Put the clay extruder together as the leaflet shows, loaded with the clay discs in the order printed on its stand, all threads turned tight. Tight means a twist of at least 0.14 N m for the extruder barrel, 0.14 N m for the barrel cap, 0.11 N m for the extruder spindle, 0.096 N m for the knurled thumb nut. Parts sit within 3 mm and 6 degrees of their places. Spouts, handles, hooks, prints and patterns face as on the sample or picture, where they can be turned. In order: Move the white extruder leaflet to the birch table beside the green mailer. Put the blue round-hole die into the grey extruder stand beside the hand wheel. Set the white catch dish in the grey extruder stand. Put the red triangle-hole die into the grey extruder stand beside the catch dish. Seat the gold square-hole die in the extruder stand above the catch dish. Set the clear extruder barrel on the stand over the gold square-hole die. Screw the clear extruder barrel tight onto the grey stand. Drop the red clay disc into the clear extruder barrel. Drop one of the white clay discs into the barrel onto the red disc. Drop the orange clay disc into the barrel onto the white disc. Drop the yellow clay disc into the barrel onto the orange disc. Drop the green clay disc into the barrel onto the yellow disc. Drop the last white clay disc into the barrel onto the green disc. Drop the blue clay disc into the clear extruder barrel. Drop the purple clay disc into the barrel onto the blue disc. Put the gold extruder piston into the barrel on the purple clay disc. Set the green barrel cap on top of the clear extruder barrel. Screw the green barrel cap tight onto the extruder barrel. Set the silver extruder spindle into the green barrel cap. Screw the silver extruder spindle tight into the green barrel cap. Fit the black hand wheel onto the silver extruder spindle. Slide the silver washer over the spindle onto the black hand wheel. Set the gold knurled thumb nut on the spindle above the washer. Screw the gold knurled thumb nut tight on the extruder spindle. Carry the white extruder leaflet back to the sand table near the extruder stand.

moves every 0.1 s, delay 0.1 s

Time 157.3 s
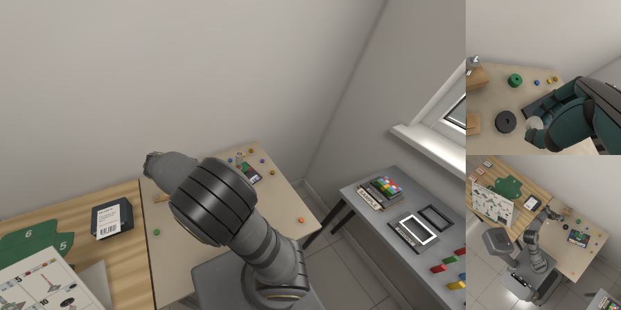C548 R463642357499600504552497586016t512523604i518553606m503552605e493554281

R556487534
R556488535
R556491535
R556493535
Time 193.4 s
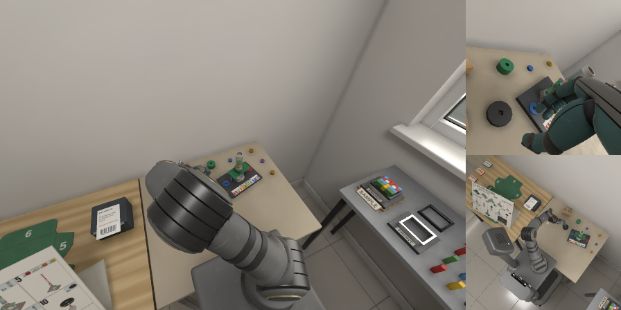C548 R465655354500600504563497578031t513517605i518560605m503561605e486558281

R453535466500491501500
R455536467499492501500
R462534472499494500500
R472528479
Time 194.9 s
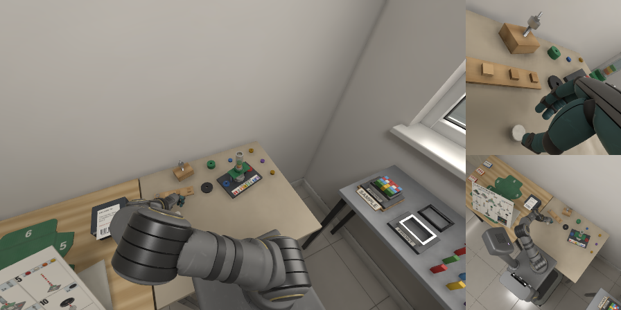C548 R443673339499600504552497585031t513517605i518560605m503561605e471572274

R501504501
R500510500
R500518500
R500523500
R500522501
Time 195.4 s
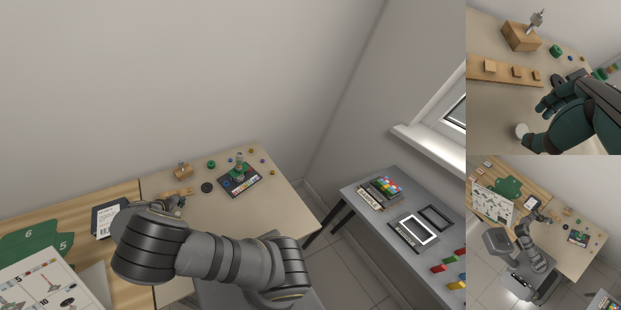C548 R442676338499600504552497585031t513517605i518560605m503561605e470574274

R501518501
R501510500
R501505500
hold
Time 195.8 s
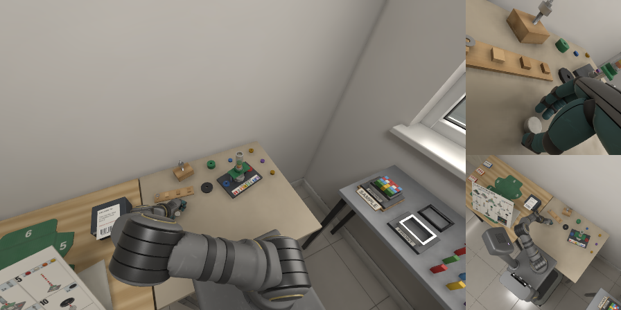C548 R443683338499600504552497585031t513517605i518560605m503561605e467578274

hold
hold
Rt500503500i500497500m500497500
R500499501t500505500i500494500m500495500
Rt500505500m500495500
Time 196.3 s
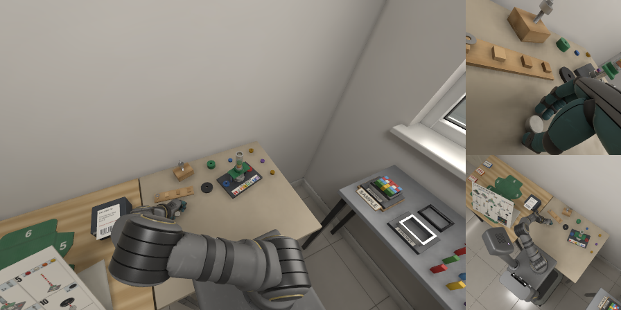C548 R442683338499600504552497585028t513519605i518559606m503559605e467579274

Rt500505500i500494500m500495500
Rt500504500i500494500m500495500
R501499501500499500500t500504500i500494500m500494500
Rt500499500i500500499m500494500
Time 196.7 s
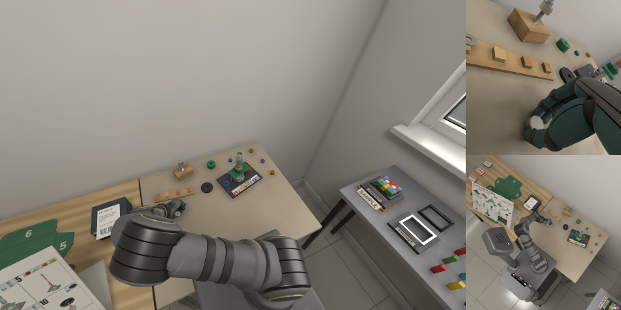C548 R442683338499600504552497585017t513523605i518553606m503553606e467579275

Rt500503499i499497499m500499499
Rt500508498i499494498
R501498500t500508498i500495499
R501491501i500496499
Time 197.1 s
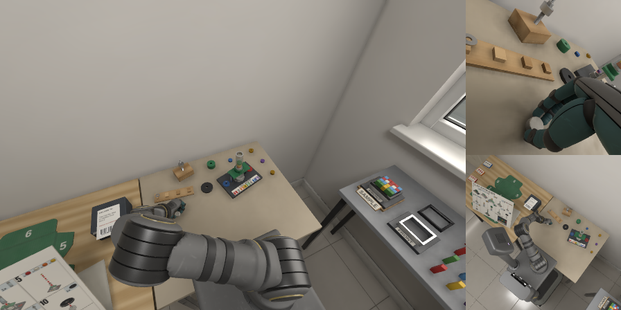C548 R442683338499600504552497586016t512523605i518552606m503552605e467578274

R502480502t501506499m500498500
R506464505
R512452509
R521446515
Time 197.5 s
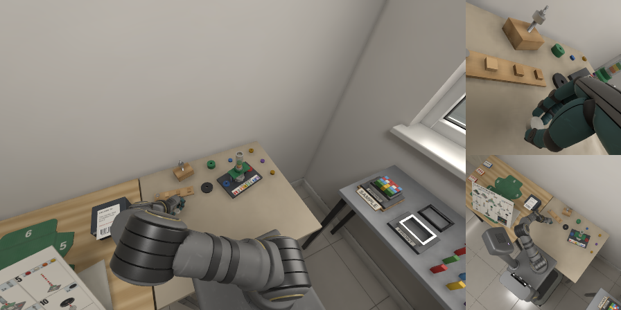C548 R443675339499600504552497586016t512523605i518552606m503552606e470574274

R529446520t501507499i499495499m500498499
R536450525
R541455529t501508498i500494498
R545460532500500499500
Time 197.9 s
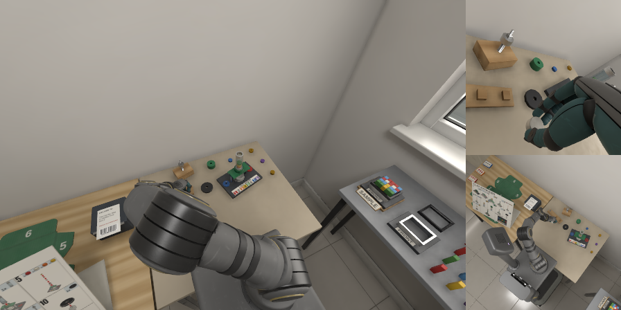C548 R453657346499600504551497586016t513523605i518552606m503552605e481562275

R548465534
R549469536t501507498
R551473537
R552477538
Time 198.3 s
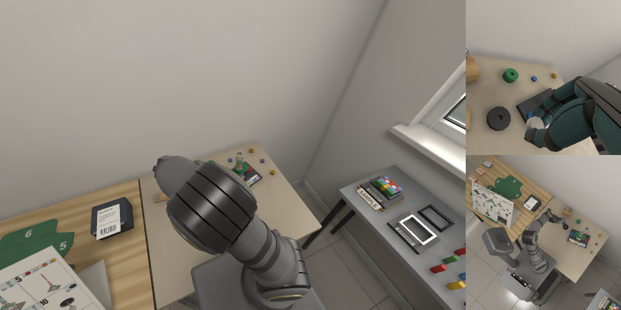C548 R469645357499600504551497586016t513523605i518551605m503552605e493554279

R553480538
R554483538
R555486539
R554489539
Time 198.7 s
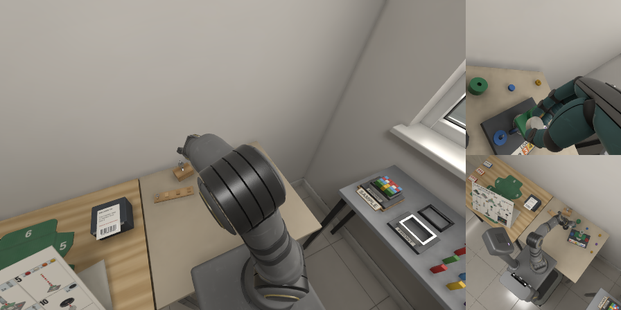C548 R487639370499600504551497586016t513523605i518551605m503552605e502551283

R551493537
R541498530
R530503522
R517503513
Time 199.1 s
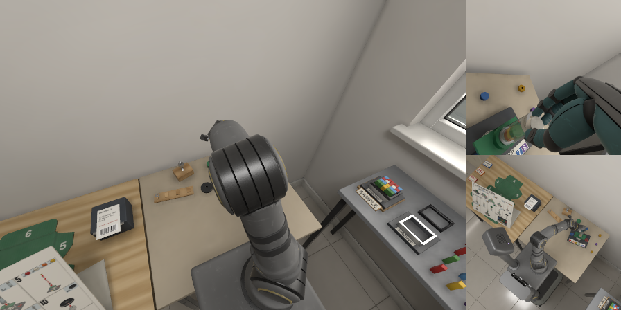C548 R503637382499600504552497586016t513523605i518551605m503552605e504551289

hold
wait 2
R500500500
hold
hold
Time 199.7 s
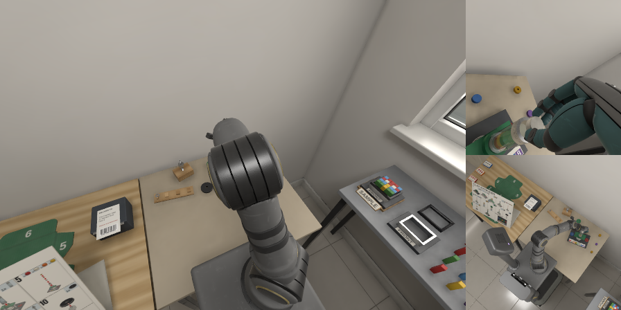C548 R506638384500600504552497586016t513523605i518551605m503552605e503552291

hold
R500500500
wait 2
R500502500
R500503501
R500505501
R500505501500501500500
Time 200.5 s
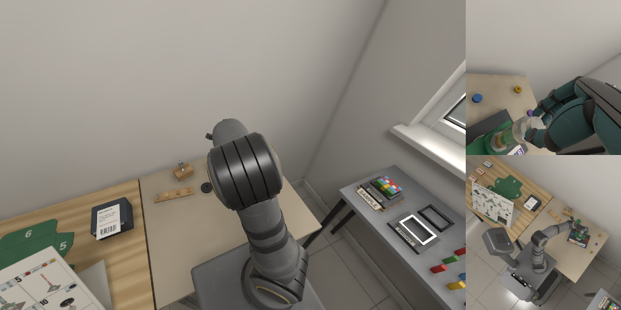C548 R506638384500600504552497586016t513523605i518551605m503552605e503552291

R500505501500504500500
R500504501500508500500
R500503501500514500500
R501503501500519500500
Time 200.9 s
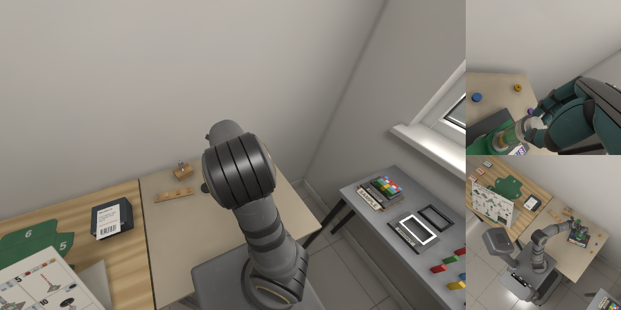C548 R505640384500600504555497583016t513523605i518551605m503552605e501553292

R501502500500522500500
R501502500500522500500
R500502500500517500500
R500502501500510500500
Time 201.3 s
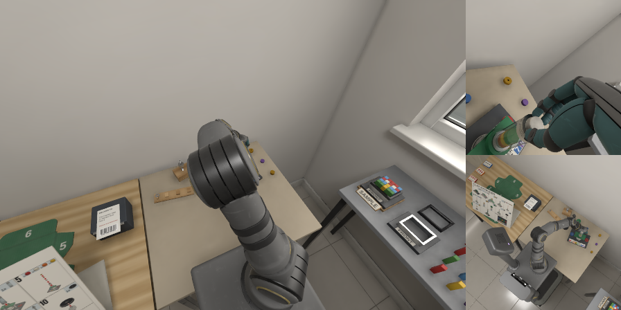C548 R506641384501600504573497568016t513523605i518551605m503552605e495556294

R500501500500505500500
hold
hold
hold
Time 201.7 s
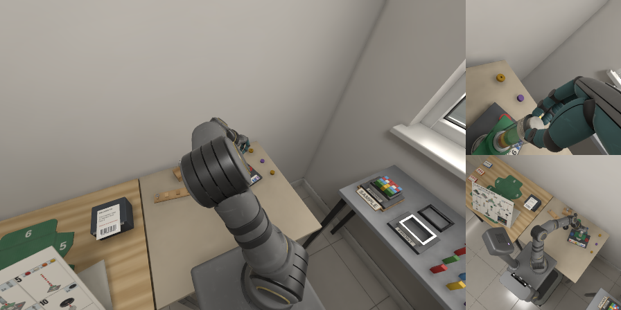C548 R506641384501600504579496561016t513523604i518551605m503552605e493557295

Rt501504499i499498499
R501501500499499500500t500499500i500499500m500499500
Ri500501500m500501500
Rt500499500i500502500m500502500
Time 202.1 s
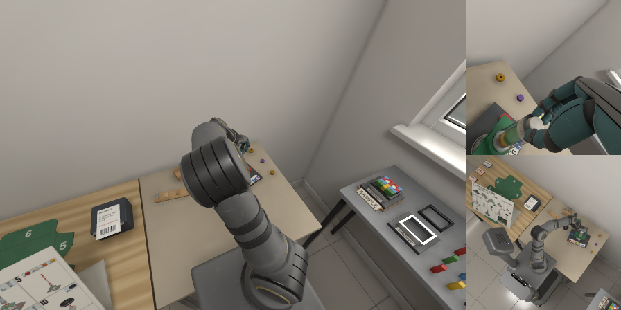C548 R506641384501600504579497561017t513522605i518552606m503552605e493557295

R500501501500499500500t500498500i500503500m500503500
Rt500497500i500503500m500504500
Rt500494500i500510500m500509500
Rt500496500i500507500m500510501
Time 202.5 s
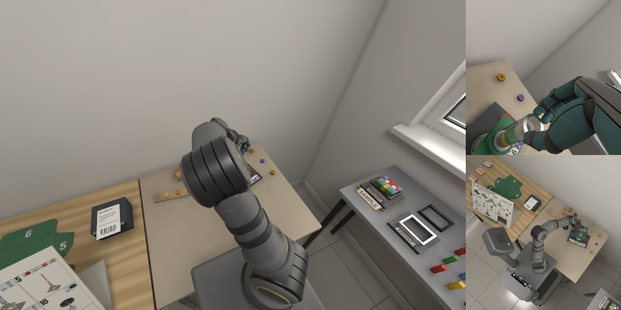C548 R506641384501600504579497562022t513520605i518555605m503554604e493557295

R501500500t500499500m500509501
Rm500502500
R500495501m500499500
R499488504500499501500m500498500
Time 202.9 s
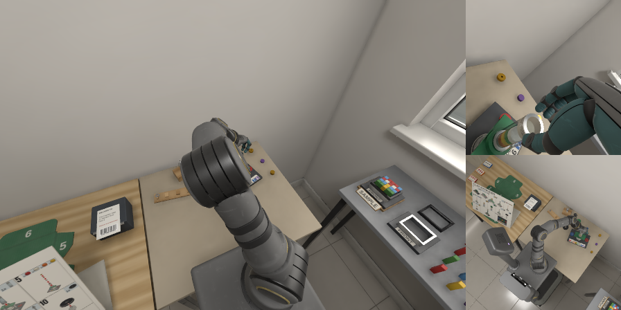C548 R506641384501600504579497562032t513517605i518561605m503563605e493557295

R497488511500498501500i499500500m500498500
R493497521500497500500
R489513532500496500500
R486531539500494500500
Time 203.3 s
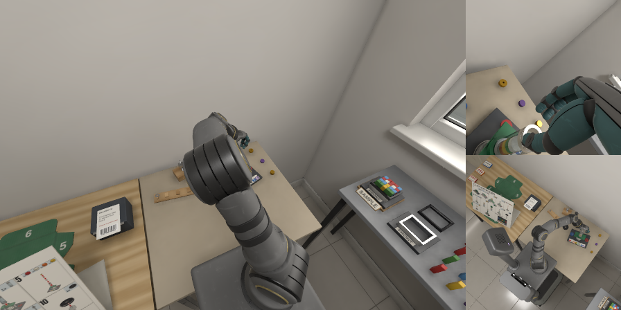C548 R504638388501600504577497564031t513518605i518561605m503561605e493557297

R485545542500493500500
R485554541500492500500
R486559538500492501500
R488561534500492501500
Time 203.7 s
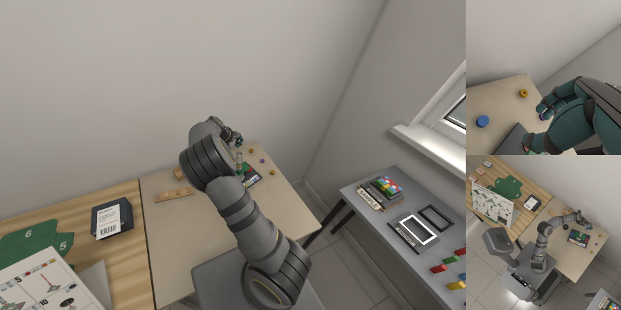C548 R499653402501600503572497570031t513518605i517561605m503561605e488569309

R491555527501494501500
R494545519501496501500
R497530510
R499516504
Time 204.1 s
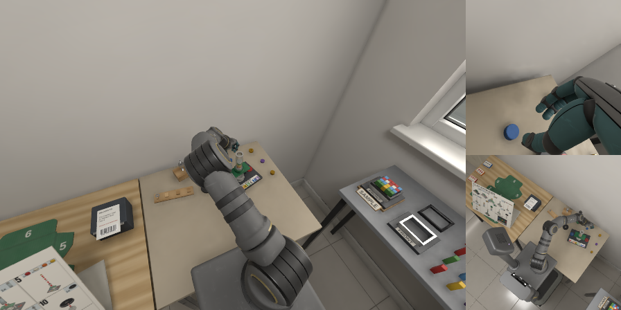C548 R496671410500600503567497574031t513518605i517561605m503561605e485583320

hold
hold
hold
R500505501
R500510501
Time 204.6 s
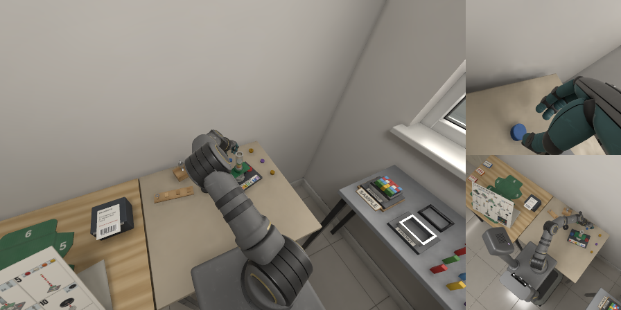C548 R496673411500600504567497574031t513518605i517561605m503561605e485586321

R501518501
R501522500
R501522500
R500518500
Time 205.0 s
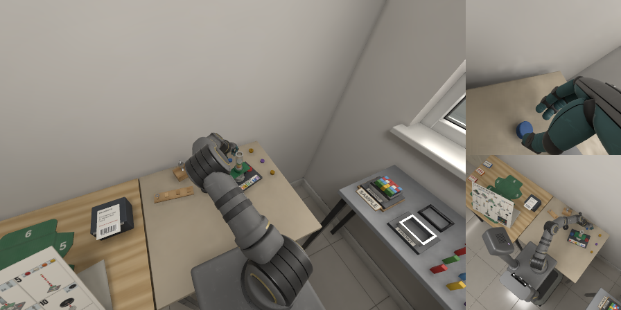C548 R496678411500600504567497574031t513518605i517561605m503561605e484589323

R500511500
hold
hold
hold
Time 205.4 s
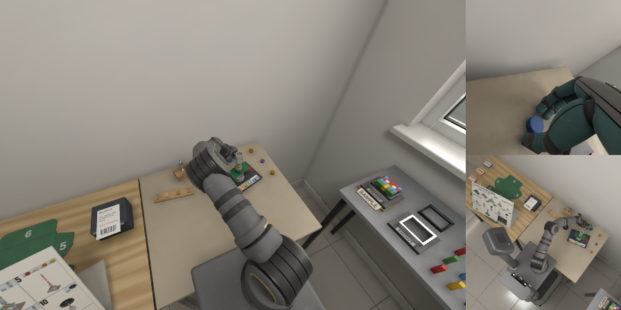C548 R496683411500600504567497574031t513518605i517561605m503561605e484593323

Rt500503500i500497500m500497500
Rt500505500i500495500m500495500
R501499500500499500500t500505500i500495500m500495500
Rt500505500i500495500m500495500
Rt500504500i500495500m500495500
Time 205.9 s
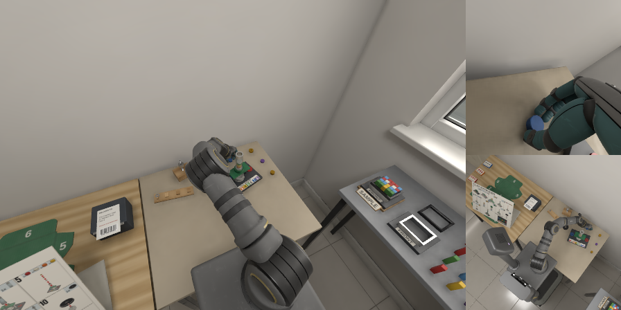C548 R496683411500600504566497575021t513522605i517556605m503556605e484593323

Rt500504500i500494500m500495500
Rt500499500i500499500m500497500
Rt500505499i500497499m500499500
R501500500500499500500t501508498i500496498m500500499
R501499500
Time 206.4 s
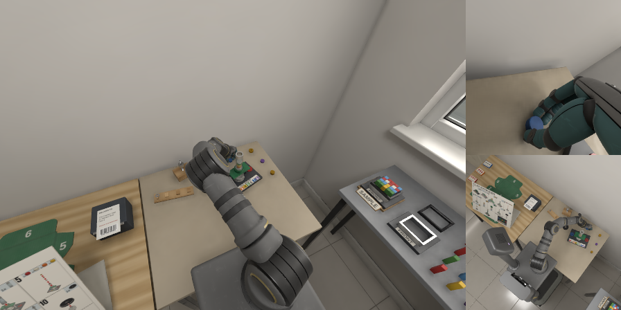C548 R496683411500600504566497575018t513522605i517553606m503552606e484592323

R501491500t500509498i500495499m500497499
R500480500t500506499i500496500
R501464499500498500500i500496499m501497499
R502450497500497500500
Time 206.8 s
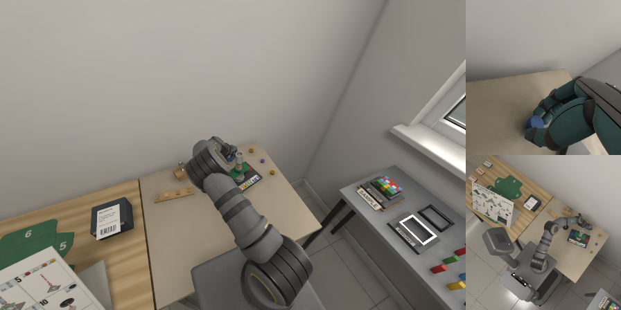C548 R496681411500600504565497576016t513524605i518553606m503553605e484590323

R503441494500495500500
R504437490500495500500
R506436485500494500500
R508437479500494499500t501507498
